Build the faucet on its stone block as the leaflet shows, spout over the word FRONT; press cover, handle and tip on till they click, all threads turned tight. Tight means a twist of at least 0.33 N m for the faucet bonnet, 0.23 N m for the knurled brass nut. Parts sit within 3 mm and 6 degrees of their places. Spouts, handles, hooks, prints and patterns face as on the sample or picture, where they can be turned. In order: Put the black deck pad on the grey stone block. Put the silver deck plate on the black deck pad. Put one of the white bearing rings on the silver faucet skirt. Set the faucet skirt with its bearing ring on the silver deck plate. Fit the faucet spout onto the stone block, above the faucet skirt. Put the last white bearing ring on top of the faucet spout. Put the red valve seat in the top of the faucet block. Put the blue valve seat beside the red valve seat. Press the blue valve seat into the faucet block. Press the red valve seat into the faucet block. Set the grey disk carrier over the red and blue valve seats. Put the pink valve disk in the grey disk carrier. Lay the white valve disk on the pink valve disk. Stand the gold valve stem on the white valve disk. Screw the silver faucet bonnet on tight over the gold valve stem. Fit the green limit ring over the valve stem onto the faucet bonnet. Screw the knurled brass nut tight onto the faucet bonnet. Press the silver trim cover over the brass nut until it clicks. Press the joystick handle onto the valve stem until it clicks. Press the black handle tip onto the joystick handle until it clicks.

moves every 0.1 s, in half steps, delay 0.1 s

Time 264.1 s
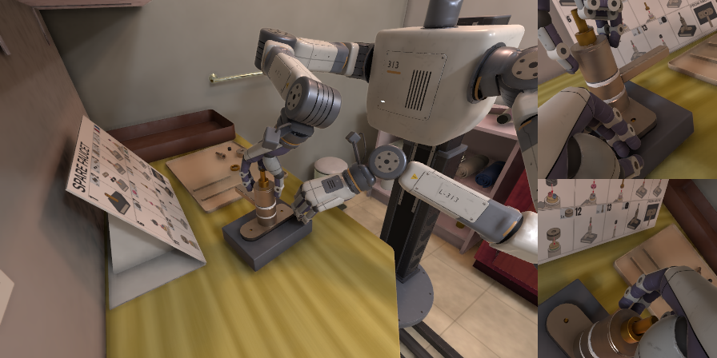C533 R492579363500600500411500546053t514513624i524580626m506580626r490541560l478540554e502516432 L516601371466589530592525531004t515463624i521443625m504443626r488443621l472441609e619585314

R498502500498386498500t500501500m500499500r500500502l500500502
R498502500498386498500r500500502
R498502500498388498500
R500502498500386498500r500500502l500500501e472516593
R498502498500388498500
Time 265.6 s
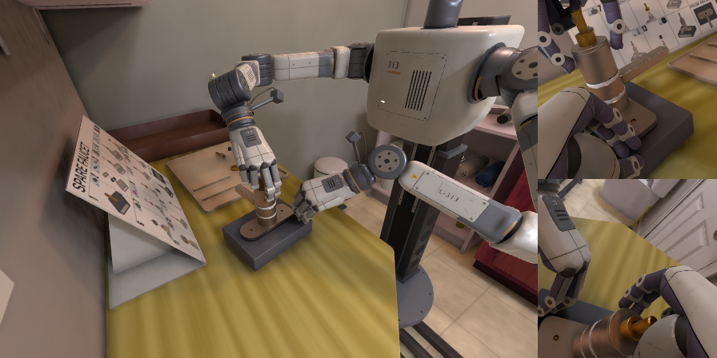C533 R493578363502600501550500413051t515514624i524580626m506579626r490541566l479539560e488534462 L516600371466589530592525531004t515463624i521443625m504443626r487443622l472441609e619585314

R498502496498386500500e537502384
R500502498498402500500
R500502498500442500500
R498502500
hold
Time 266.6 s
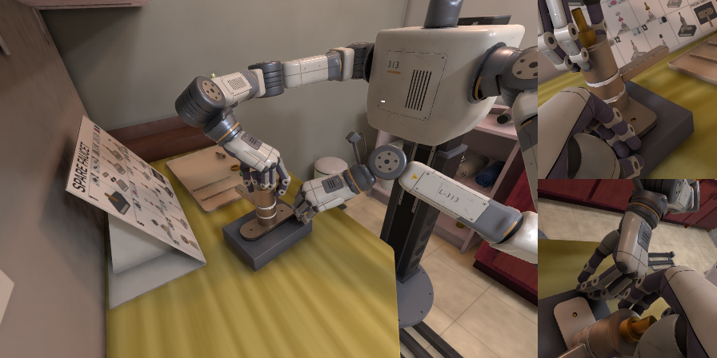C533 R493578363500600500597500476046t515516624i524577626m506576626r490541566l479539560e495536440 L516601371466589530592525531004t515463624i521443625m504443626r488442621l472441609e619585314

R496502498500544500500t504540486i498480495m499481493l501500497e478500547
R498502498500586500500t504541485i498480495m499480493r500500497 Lr498498503
R498502498500614500500t504542484i498479494m499479493r500500497l501501497
R498502498498620500500i498478494m500479493r500500497e469480611
R498502496498612500500r500500497l500500498 Lr499497502
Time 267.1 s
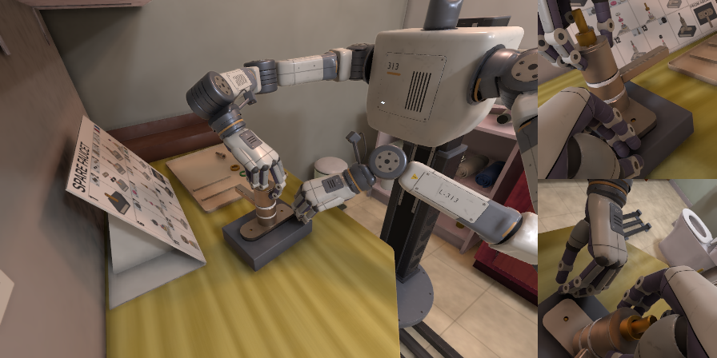C533 R492578363499600501570501429038t515520624i524573625m505573625r490541562l479540555e489535458 L516600371466589530592525531004t515463624i521443625m504443626r487443622l472441609e618586314

R498502496498604500500i497479494r500500497l500500498e491440568
R498502496498596500500t504538486i497481495m500481493l500500498
R496502496498592500500t505537487i497482496m500482494r500501497l500501498
R496502496500590498500t505535488i497483496m500483494
R496502496500592498500t505534489l500501499e504474490
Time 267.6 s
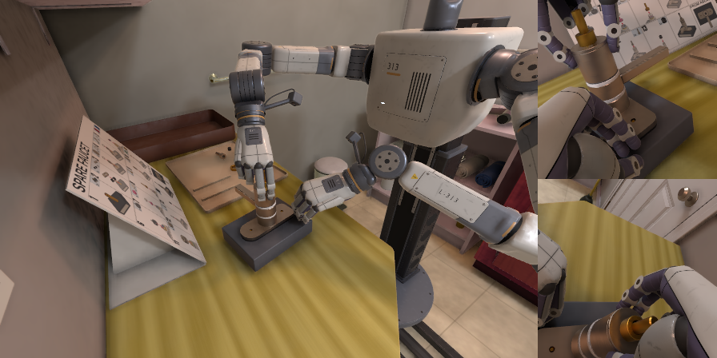C533 R493578363499600501503501400038t514520624i525573625m506573625r490541558l479540552e488523468 L516600371466589530592525531004t515463624i521443625m504443626r487443622l472441609e618586314

R498502496500596500500t504533489i497484496m500484495r499501499l500501499
R496502496500604500500t504533490
R496502496500612500500t504532490r499501499 Lr500497501
R496502496500620500500
R496502496500624502500e530488397
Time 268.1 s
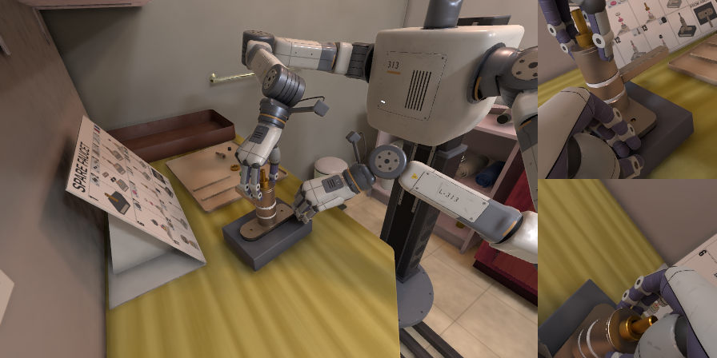C533 R493578363500600501431501428039t515520624i524573625m507574625r490542556l478541551e490518461 L516601371466589530592525531004t515463624i521443625m504443626r487442622l472441609e619585314

R496502498500626502500
R496502498502624502500e542504392 Lr499498502
R496502498502626500500
R496502498502626500500e554506398
R496502498502624500500t505533489r500501500
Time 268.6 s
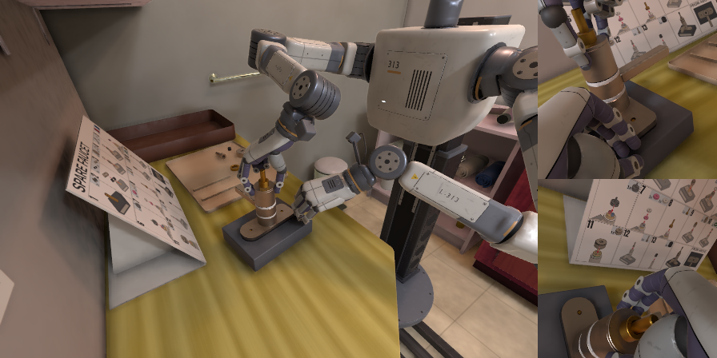C533 R493579363500600500402500520039t514520624i524573625m507573625r490542556l478541551e498518438 L516601371466589530592525531004t515463624i521443625m504443626r488442621l472441609e619585314

R496502498502624500500e555516418
R496502500502610500500e551508432
R496502498500570500500 Lr499499502
hold
R496502500500508498500t507533489m499483494
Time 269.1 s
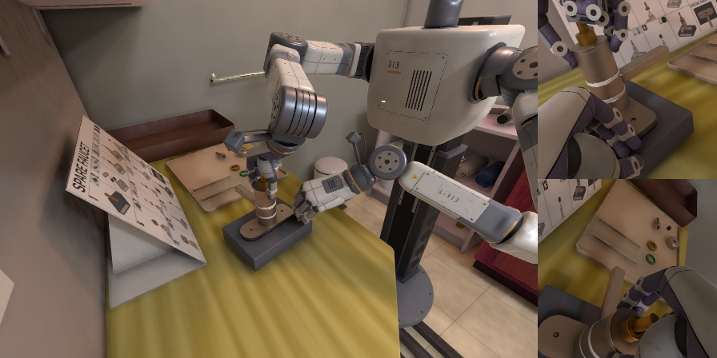C533 R493579363499600500454500589039t514520624i524573625m506574625r490543556l478541551e509520421 L516601371466589531592525531004t515463624i521443625m504443626r488442621l472441609e619585314

hold
R496502498500500500500
hold
R496502498
hold
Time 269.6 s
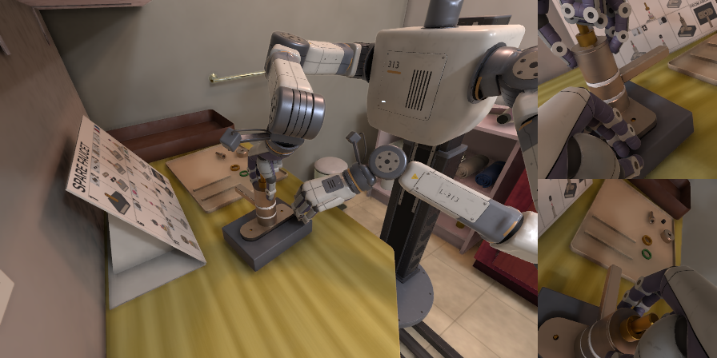C533 R493579363498600500455500589039t515520624i524573625m505573625r490543556l478541551e509520421 L516601371466589530592525531004t515463624i521443625m504443626r488442622l472441609e619585314

Lr499499502
R496502498502496498500t503518497i499492499m500492498
R496502498502490496500t500499500i500499500m500499500
R496502498502468496500t500498500i500502500m500502500e485504517
R496502498502440496500t500497500i500504500m500504500e471502535
R498502498500412498500t500494500i500507500m501507500r500499502l500499501e466474549
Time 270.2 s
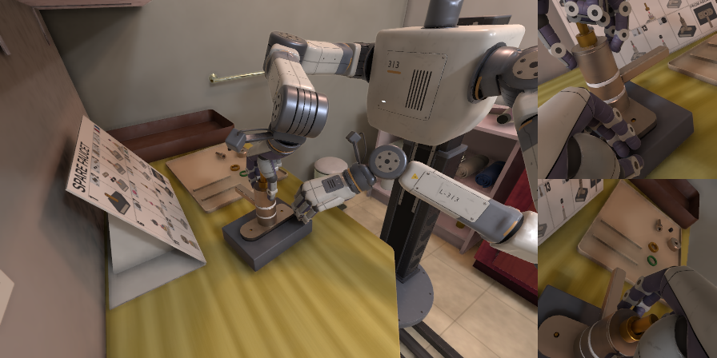C533 R492579363499600500444500583043t516517624i524575626m505575625r490543556l478541551e508520422 L516600371466589530592525531004t515463624i521443625m504443626r487443622l472441609e619585314

R498502500500394498500i500504500m501504500r500500504l501497503e463454568
R500502500500386498500t499498500r500499504l501498505
R500502500502384498500t500501500r500497504 Lr499497502
R500502498500382498500r500497504
R498502498500384498500r500499505l500500502
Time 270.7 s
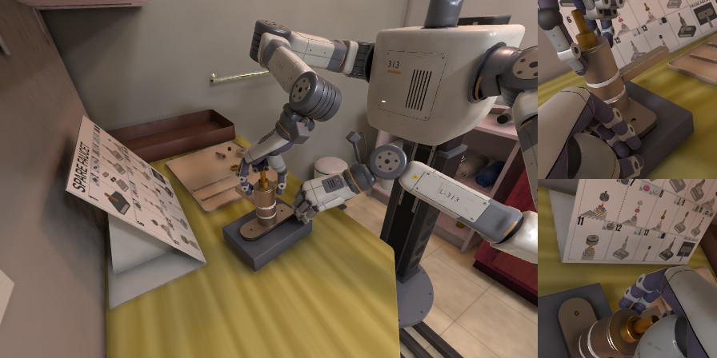C533 R492579363500600501400500509052t515513624i524580626m506580625r490540562l479539556e499513437 L516600371466589530592525531004t515463624i521443625m504443626r487443622l472441609e619585314

R498502500500384498500t500501500
R498502500500382498500l500500502e468512597
R498502498500384496500 Lr499498501
R496502498498392496500l501500502
R496504498498398496500
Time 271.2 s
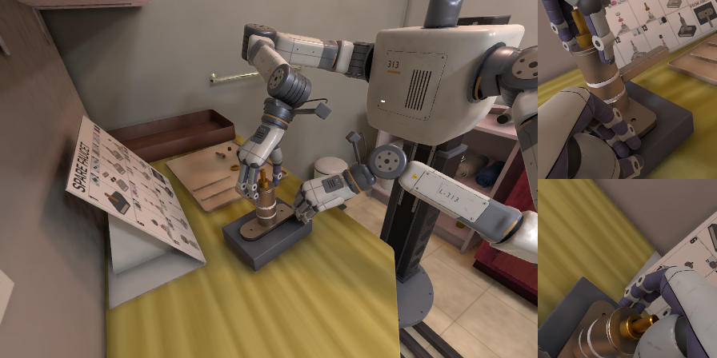C533 R493579363501600502442502418051t515514624i524580626m506580625r490540566l479539559e490516463 L516601371466589530592525531004t515463624i521443625m504443626r487442621l472441609e619585314

R496502498498406498500e490530540 Lr499498502
R496502496498412498500
R496502496498412498500
R496502496500412498500e494584490
R496502498500408500500e499600470
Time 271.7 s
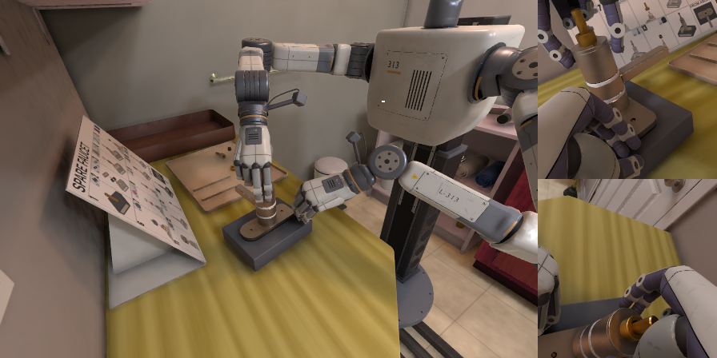C533 R493578363501600501513501401051t515514624i524580626m506580625r490540566l479539559e488527468 L516601371466589530592525531004t515463624i521443625m504443626r487443621l472441609e619585314

R498504498500400498500 Le504504502
R498504500500390498500e517554423
R498500496498384498500
R500506498498386498500
R498502498498420500500
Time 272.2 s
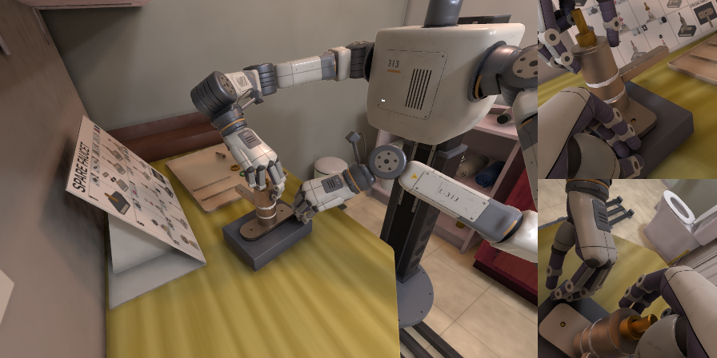C533 R493579363501600501579499439051t515514624i524580626m506580625r490540566l479539559e490539455 L516601371466589530592525531004t515463624i521443625m504443626r487443621l472441609e619585314

R498500498500460500500
Lr499497502
hold
hold
R496504496500502504500t500511500i500489500m500489500
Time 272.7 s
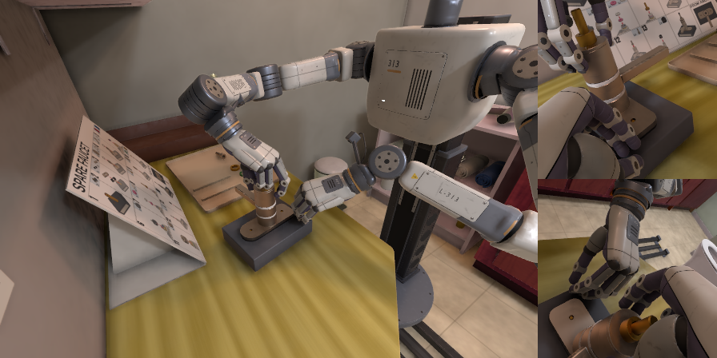C533 R493578363502600501592499462051t515514624i524580626m506580625r490540566l479539559e494539444 L516601371466589530592525531004t515463624i521443625m504443626r487443621l472441609e619585314

Rt500506500i500497500m500497500
Rt501519497i499491499m500492498r500500498l500501498
R498504498t502532490i498486496m500486494r500500497l500500497
Rt504541484i498480494m499481492r500500497
Rm499481493r500500497l501500498
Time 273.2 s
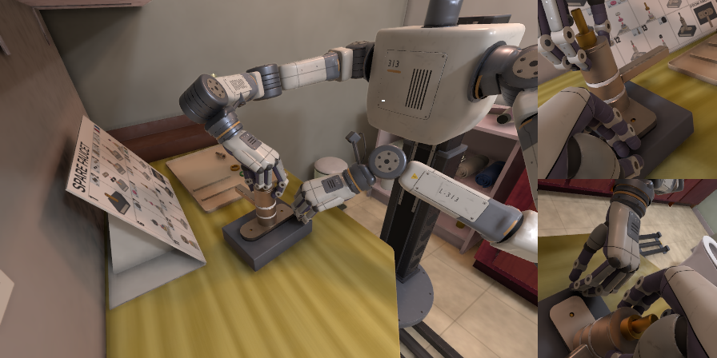C533 R492579363500600500592500461039t516521624i524574625m506575625r490540564l479539557e494539444 L516601371466589530592525531004t515463624i521443625m504443626r487443621l472441609e619585314

Rt504542483i498478494m500479493r500500497l501501498 Lr500497502
R500502496500524500500r500500497l501501498e489496526
R500502496500566502500r500500497l500500498
R500502498498602502500t503540484i497480495m499480493l500500498
R500502498498614500500t503538486i497481495m498481494r500501497l500500498e474492605
R500502498496612498500t503535488i497483496m499483495l500501498 Lr499497503
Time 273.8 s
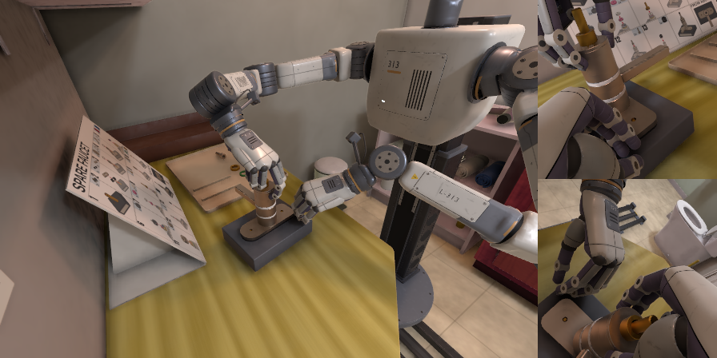C533 R492579363498600501573502432038t515520624i525573625m507574625r490540559l479540553e490539455 L516601371466589530592525531004t515463624i521443625m504443626r488442621l472441609e619585314

R500502496498606498500t503534489i497484496e487460565
R500502496498600500500t503532489m500484495r500501499l500501499 Lr498497502
R500504494498596500500t504532490l500501499e497464520
R500502494498594500500t504531490i498485497r500501499 Le506498504
R500502496498596498500t505533489i498484496r499501499 Lr499497502
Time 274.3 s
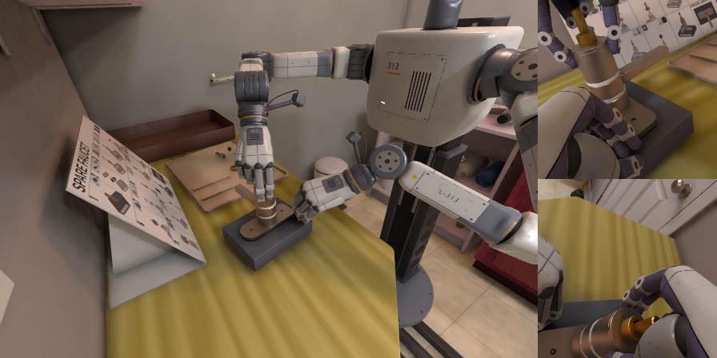C533 R493579363498600501497501400039t514520624i524573625m507574625r490541557l478541551e487531469 L516601371466589530592525531004t515463624i521443625m504443626r487442622l472441609e619585314

R498502494500594500500 L500520498
R498502494500592500500t505534489i498483496m499482494r500501499
R498502494500578500500t506535488i498482496
R498502496500564500500e510488452
R498502496500550500500
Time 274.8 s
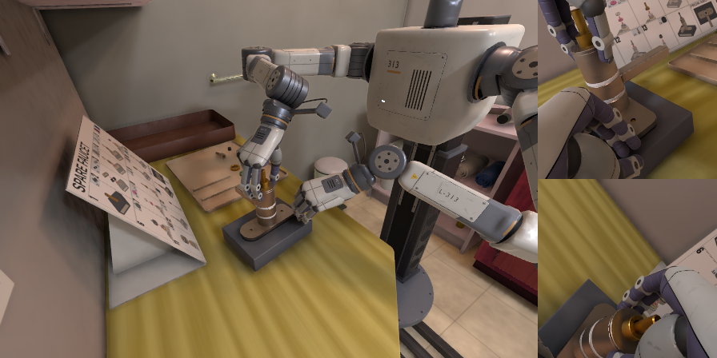C533 R493579363499600500431500428038t513521624i524573625m506575625r490543556l478542551e488528462 L516601371466589530592525531004t515463624i521443625m504443626r487443621l472441609e619585314

R498502496500540500500
R498502496502534500500
R498502496502532500500t509534489i498484496
R498502496502532500500
R498502498502528500500t510533489
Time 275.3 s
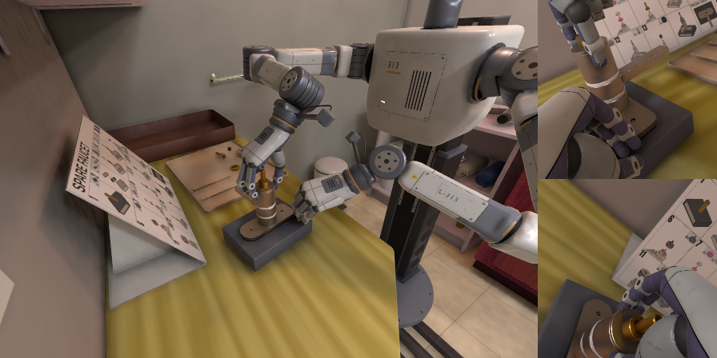C533 R493579363499600500410499456038t512521624i524573625m506575625r490543556l478542551e491527453 L516601371466589530592525531004t515463624i521443625m504443626r487443621l472441609e619585314

R498502498502522500500 Lr499496503
R498502498502516500500t511532490m499482494
R498502498500514500500
R498502498500512500500
R498502496500512498500
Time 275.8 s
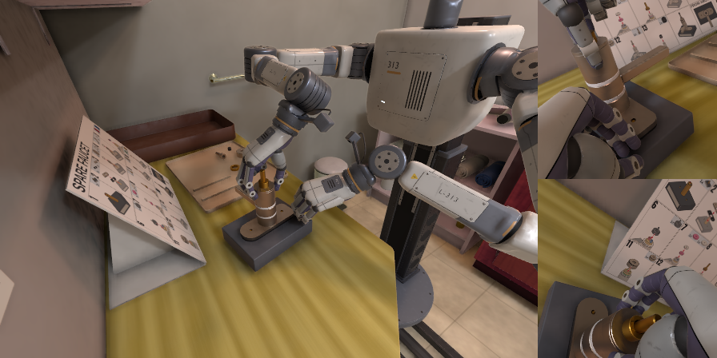C533 R493579363499600500405499468038t512521624i524573625m506575625r490543556l478542551e491527450 L516601371466589530592525531004t515463624i521443625m504443626r487443622l472441609e619585314

R498502496502512498500
R498502498502512500500
R498502498500512500500t512532490m499483494
R498502498500512500500
R498502498500512500500
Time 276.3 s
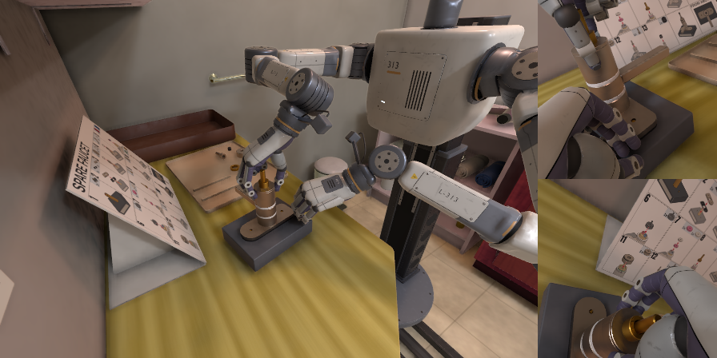C533 R493579363499600500403499476038t512521624i524573625m506575625r490543556l478542551e492527448 L516601371466589530592525531004t515463624i521443625m504443626r487443622l472441609e618585314

R498502496500512500500
R498502496500512500500t513532489
R498502498500500500500 L498502498500500500500
Lr499495502
hold
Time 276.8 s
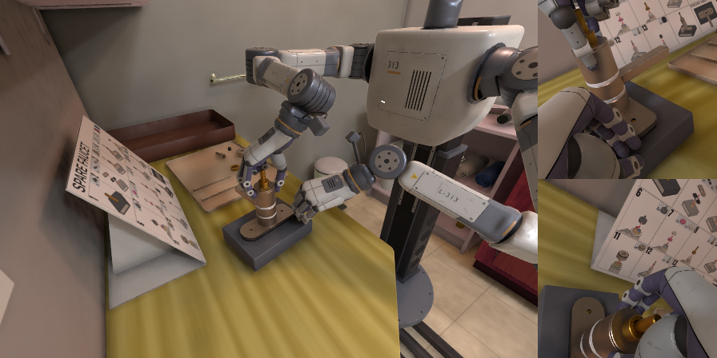C533 R493579363499600500402499481038t513521624i524573625m506575625r490543556l478542551e493527447 L516600371466589530592525531004t515463624i521443625m504443626r487443622l472441609e618585314

hold
Lr500498501
Rt512534489
R498504498 Lr500499500
R498510498 L500508498r501500500
R498512496500504500500 L500510498
R498510496500508500500 L500512498r500501500
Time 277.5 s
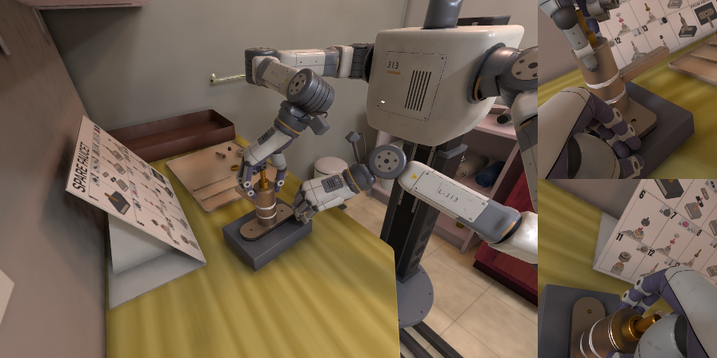C533 R493579363499600500402499479038t514520624i524573625m506575625r490543556l478542551e492528448 L516601371465589530592525531004t515463624i521443625m504443626r488440623l472441609e619586314

R498510496500512500500t513535488i497483495m500483494 L498512498
R498510496502514500500 Lr500502499
Lr500502499
L500512498r500502499
R498510498500504500500t513537487m499482494
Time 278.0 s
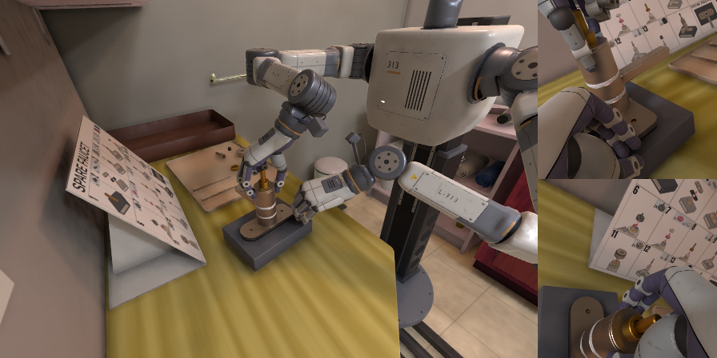C533 R493579363499600500401499485038t514520624i524573625m506575625r490543556l478542551e493528446 L515601371465589529592526531004t515463624i521443625m504443626r488441621l472441609e619586314

Lr499503500
hold
Rt510527492i498487497m499487496 Lr500504500
R498506498t503508499i499496499m500496499
R498502498t500499500i500501500m500501500
Rt501497500i500503500m500503500 Lr500504499
R498494498t501494500i500505500m500505500r500500501 Lr500504499
R498470498500500500500t502490500i500510500m500510500r500499502l500499501
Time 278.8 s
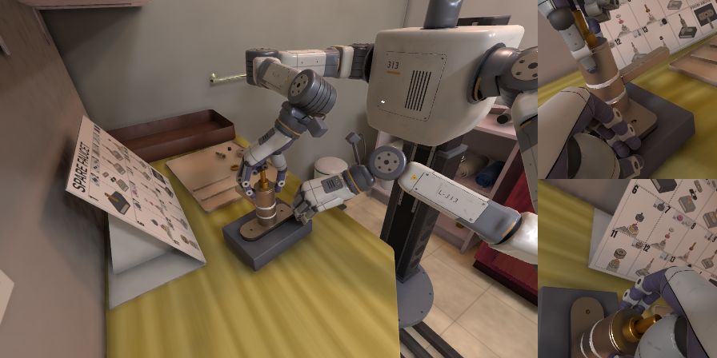C533 R493579363499600500401499486043t513518624i524575625m506577625r490543556l478542551e493528446 L515601371465589530592526530004t515463624i521443625m504443626r488442622l472441609e619586314

R496448508498492500500t501493500i500506500m500505500r500498506l501498505
R488460545496478498500t501497500m500501500r500499504l500499504e479476571 Lr499504499
R479484575496470498500t500501500r500499506l501499506 L502512500
R481502565496476498500r500499505
R491502530t500501500l501499504 Lr500505499
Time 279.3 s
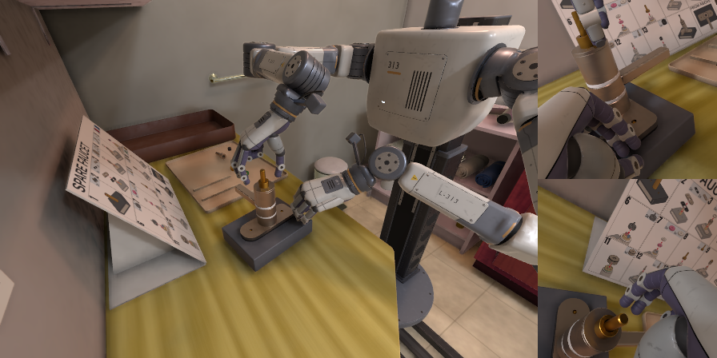C533 R490572372500600498404499473057t515511624i524583625m506583625r490541563l479540557e489525461 L515601371465589530592526530004t515463624i521443625m504443626r487442621l472441609e619586314

Rr500500502l500500502
Rl500500501
hold
Lr501504499
hold
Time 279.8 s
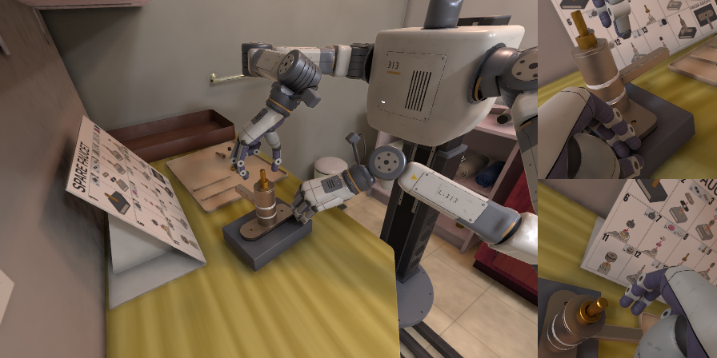C533 R490572373500600497404499470057t515511624i524583625m506583625r490540566l479539560e489525462 L515601371465589530592526530004t515463624i521443625m504443626r487442622l472441609e619586314

hold
hold
R498500500
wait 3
Rt500499501i499501501m500498500
Rt500494501i497508501m499487495
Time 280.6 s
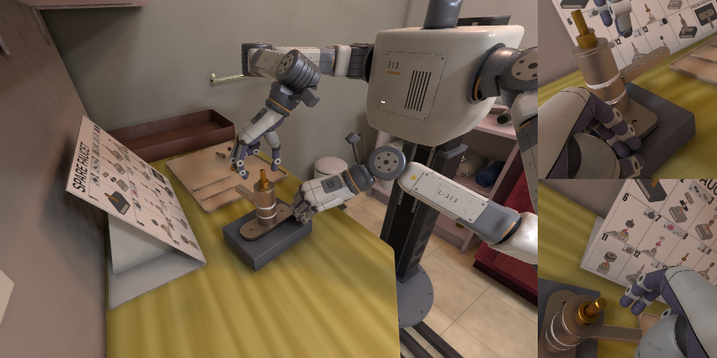C533 R490572373500600497404499470057t515511624i524583625m506583625r490540566l479539560e489525462 L515601371465589529592526530004t515463624i521443625m504443626r488443621l472441609e619586314

Rt500486501i495516501m499468477
Rt501481499i494518499m500465459
Rt500484498i494513497m501478458 Lr500504500
Rt500491498
Rt500496499
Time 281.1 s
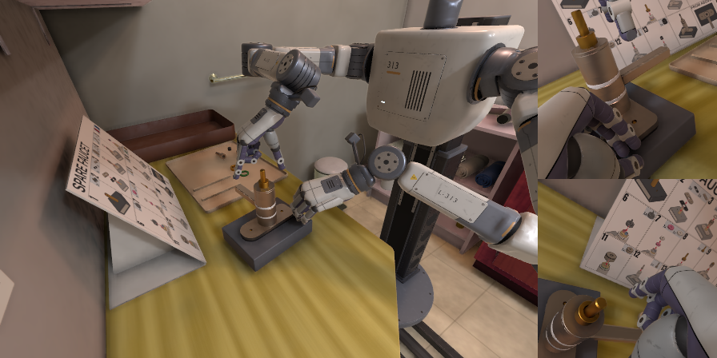C533 R490572373500600497404499471069t515489623i515603625m506543577r490540566l479539560e489525462 L515601371465589529592526530004t515463624i521443625m504443626r488443622l472441609e619586314

Rm500500497
Rt500501500i500499500 Lr500504499
R495508514500494500500t500511501i500488501
R489518534498486500500t500515501i500488501
R481534563498476498500t500514498i500491499
R476544585496468496500t500511491i500492489
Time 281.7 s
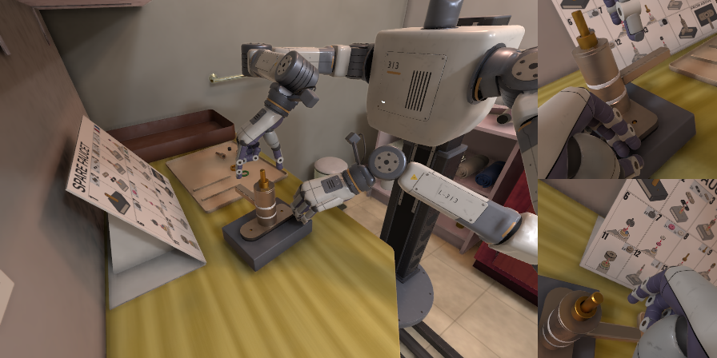C533 R489574376500600497406499467055t515498624i515592626m506543574r490540566l479539560e488526466 L515601371465589530592526530004t515463624i521443625m504443626r488443622l472441609e619586314

R470550599494462496500t500513483i500489483e506528648
R470554605494460496500i501490484
R470554603494460496500t500507493i501495495 Lr500503499
R470554601496460496500t500507498i501494499m500500499r500500499l500500499
R470554601496458494500t501503499i501497499m501500500r500500501l501500500
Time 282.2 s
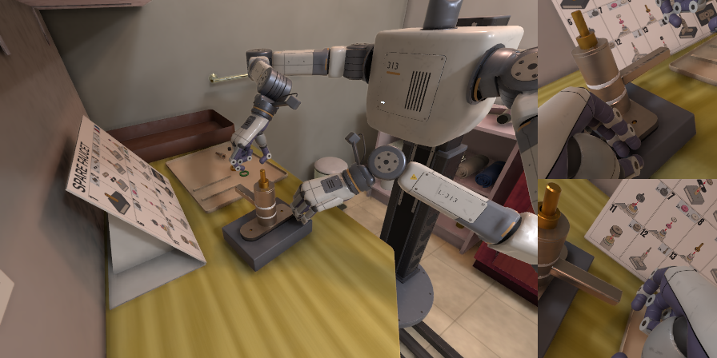C533 R482586401505600493421500438029t516517608i516577609m506543574r490540566l479539559e492534506 L515601371465589529592526530004t515463624i521443625m504443626r488443622l472441609e619586314

R468554603496458494500t501502498i500499498r500500501l500500501 Lr500503499
R468554603496460494500t501502498i501495497r499500500l501500500
R468554601496460494500t500500499i500500499l499500500e553500582
R470554599496460494500t500499500i500501500m499500500l500500499
R470556597496460494500l500500501
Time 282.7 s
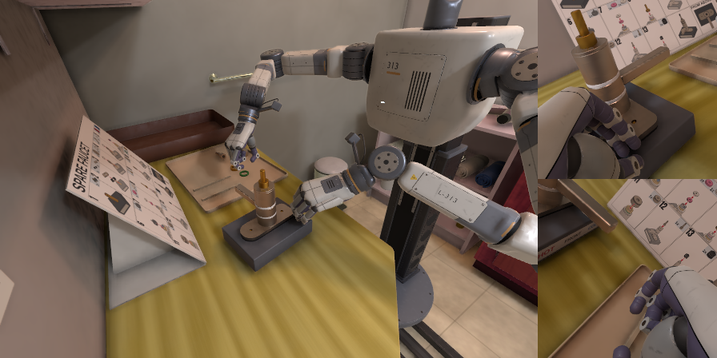C533 R476598423511599493443500418022t517521606i517571607m507543574r490540566l479539559e503537526 L515601371465589529592526530004t515463624i521443625m504443626r487442621l472441609e619586314

R475554583498466496500l501500500
R482548557498474498500r501500500
R489534530500484498500
Lr500504499
R498504502
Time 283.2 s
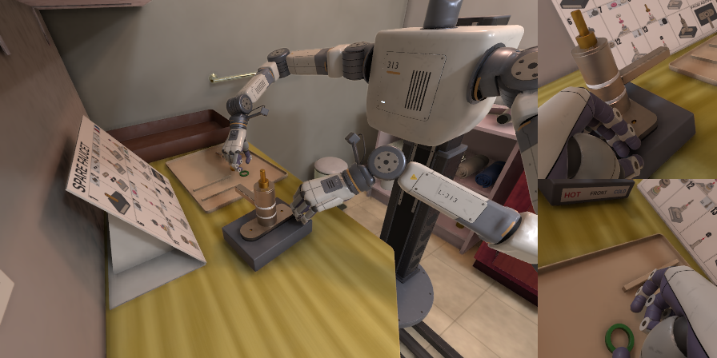C533 R471609440516598493465500406024t517519606i517574607m506543574r490540566l479539559e509538534 L515601371465589529592526530004t515463624i521443625m504443626r487442621l472441609e619586314

hold
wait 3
R502500498
Lr500504500
R502500498
hold
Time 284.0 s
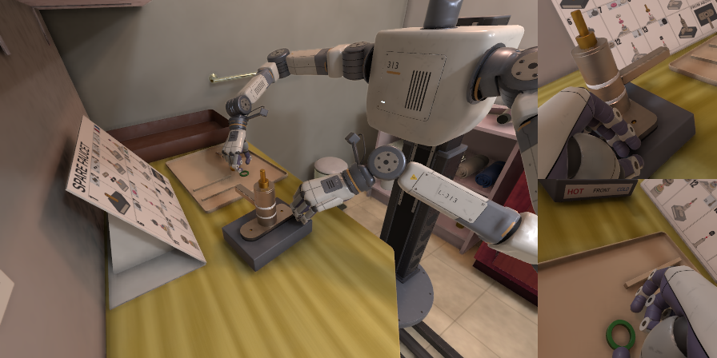C533 R471610440516599494466500406024t517519606i517574607m506543574r491540566l479539559e509538534 L515601371465589529592526530004t515463624i521443625m504443626r487443622l472441609e619586314

hold
R498504498500498500500
R496518498
R492532498500496500500
R492536498
R496528498 Lr500504499
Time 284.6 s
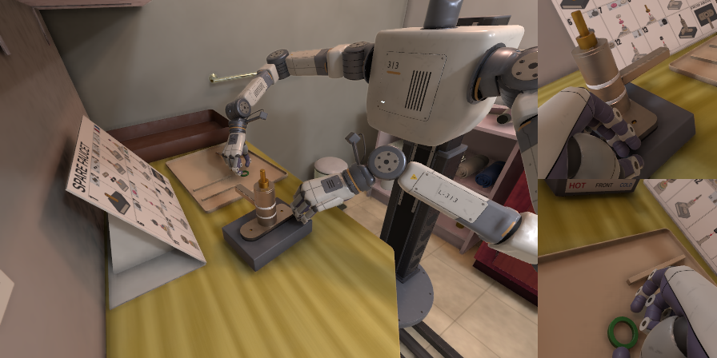C533 R470614440516598494467500405024t517519606i517574607m506543574r491540566l479539559e508540532 L515601371465589529592526530004t515463624i521443625m504443626r487443622l472441609e619586314

R498516500
hold
R500502498
hold
hold
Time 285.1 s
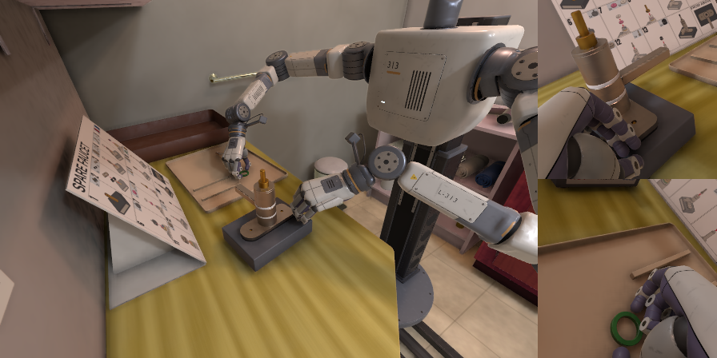C533 R470616440516599494467500405024t517519606i517574607m506543574r491540566l479539559e508540531 L515601371465589529592526530004t515463624i521443625m504443626r487443622l472441609e619586314

Rt500504500i500495500
R500504500 Lr501503499
Ri500495500
Ri500495500
Rt501504500 Lr500503499
Rt500500501i500499500
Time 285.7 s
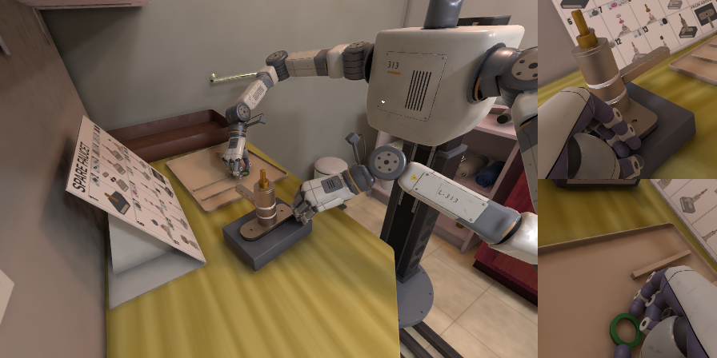C533 R470616440516599494467500405019t516522606i517568607m506543574r491540566l479539559e508540531 L515601371465589529592526530004t515463624i521443625m504443626r488442622l472441609e619586314

Rt500502500i500498499m500500499l500500499 Lr500504499
Rt500504499i501496498m500500497r500500497l500500497
Rt500506499i501495498
Rm500500497r500500497l501500497
Rt500506498i501493498m501500497r499500497l501501498 Lr499504499
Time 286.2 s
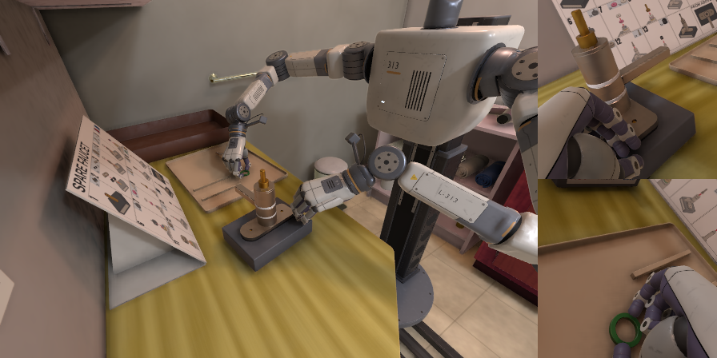C533 R470616440516599494467500405017t517523606i517568607m506543571r491540563l479539557e508540532 L515601371465589529592526530004t515463624i521443625m504443626r488442621l472441609e619586314

R498504498m501500497l501501498
Rm500500497r500500497l500500498
hold
Rm500500497r500501497l500500498
Lr501505499
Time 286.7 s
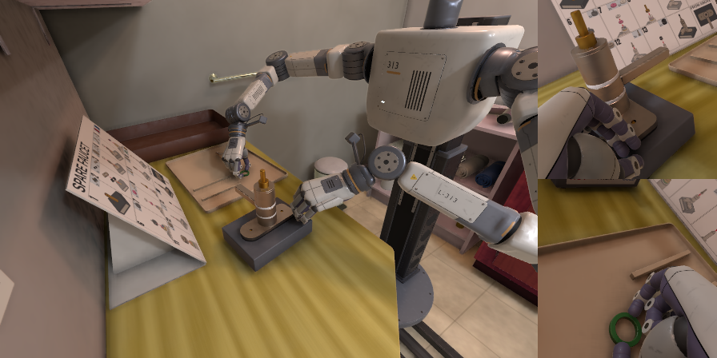C533 R470616440516599494467500405017t517524607i517568608m506543567r490540559l479540554e508540531 L515601371465589530592526530004t515463624i521443625m504443626r487442621l472441609e619586314

R500502498m500500497l500501498
R500494500
R500480496m500501498r500501499l500501499
R503458482500496500500t499504498l500501499
R510440464500492500500t499502498i500495498m500501500r500501499l500501500
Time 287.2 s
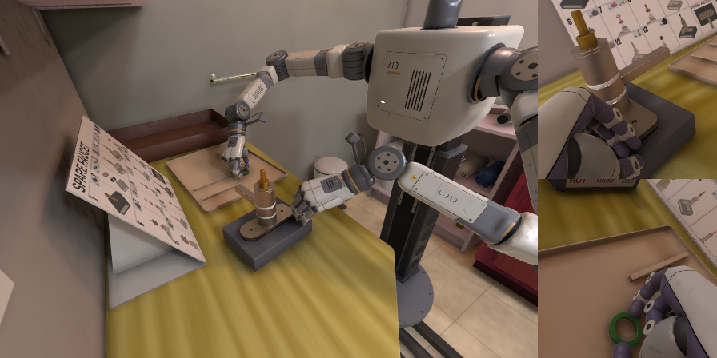C533 R471613439516599494468500405017t517524607i517568608m506544563r490542557l478541551e508540532 L515601371465589529592526530004t515463624i521443625m504443626r488443621l472441609e619586314

R517428435500488498500t499502499m500500502r500501501l500500501e475484471
R524426413500484498500m500500503l501499502e462480454
R528428399500482498500r500500502
R528428397500480500500m500500502
R528428397500482500500
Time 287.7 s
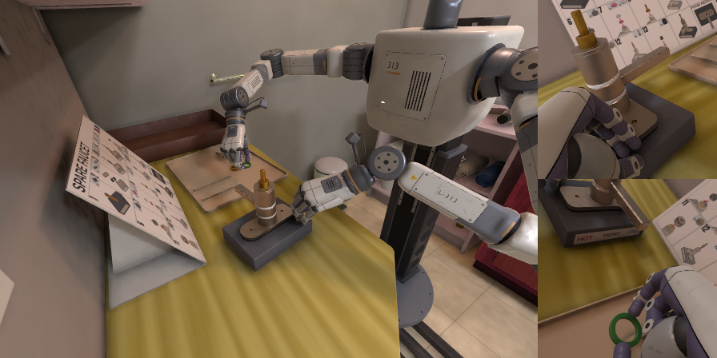C533 R476597422518598496479500402017t517524607i517568608m506544566r490542558l479540553e502537524 L515601371465589529592526530004t515463624i521443625m504443626r488443621l472441609e619586314

R528428397500482498500
R530430397500482498500
R530430397500482498500e464474407
R530428397498482500500e468470403
R528430399500482500500e474468403 Le504500500
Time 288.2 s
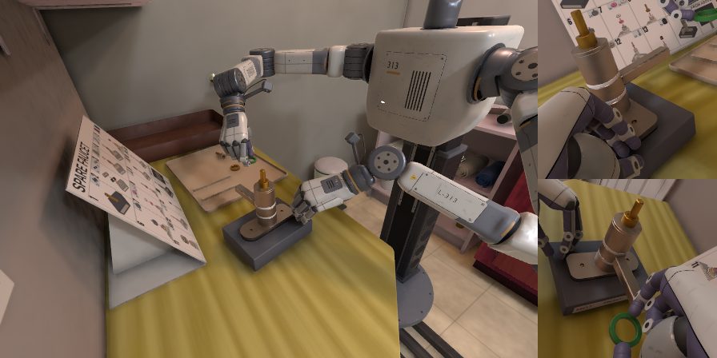C533 R482580398519598499494500400017t517524607i517568608m506544567r490542559l479540553e492532504 L515601371465589529592526530004t515463624i521443625m504443626r488443621l472441609e619586314

R528430399498482500500e480472397 Lr500504500
R530432397500482498500e485472391
R528432397500482498500e494470392
R528442399500482500500e499474386 Lr500504499
R524486415500482500500e504494410
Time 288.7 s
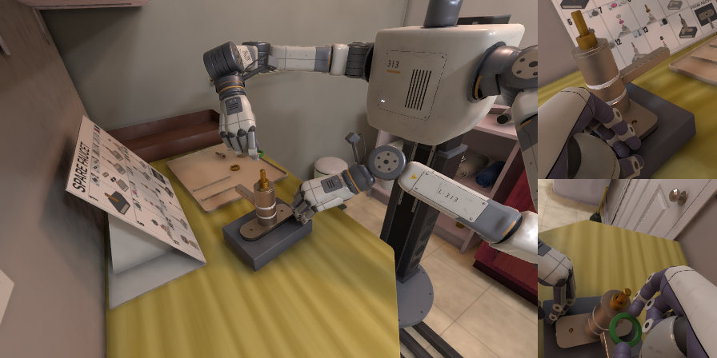C533 R489564374520598502509500400017t517524607i517568608m506544567r490542559l479540553e487525480 L515601371465589529592526530004t515463624i521443625m504443626r488443622l472441609e619585314

R517532437498484500500
R507568466i501495498l500500501
R501568488
R500546498500500500500
hold
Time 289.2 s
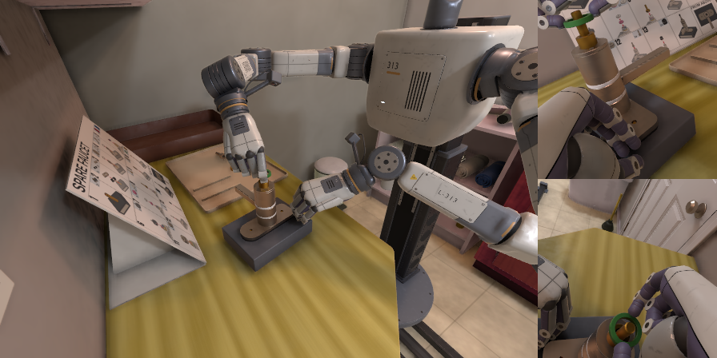C533 R493572363519598503518500402017t517524607i517568608m506544567r490542559l479540554e488528465 L515601371465589529592526530004t515463624i521443625m504443626r487443622l472441609e618586314

Lr500503499
hold
hold
R498500498502500500500
R496500496506500500500
R496502496506500500500
